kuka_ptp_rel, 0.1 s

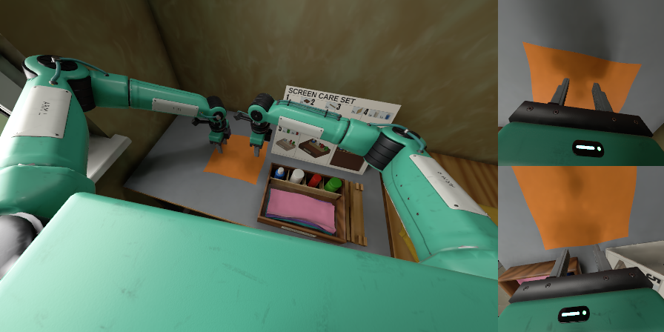R joints 72 9 -87 85 73 -89 -9, 562 65 98, -1 0 -100, 100 -8 -1, 46. L joints 91 41 -119 97 -93 62 -38, 581 234 51, -1 0 -100, 100 -8 -1, 46. Torso joints 659. Base. Head 12 57. Camera 125 16 656, 52 11 -84, 20 -98 0

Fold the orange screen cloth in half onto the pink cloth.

R: PTP_REL {A1 -1.23, A2 -0.71, A3 -0.64, A4 -2.05, A5 -1.05, A6 1.40, A7 -1.01}
L: PTP_REL {A1 -0.11, A2 0.61, A3 0.04, A4 -0.53, A5 0.17, A6 -0.02, A7 -1.15}
L: GRIP(43.6)
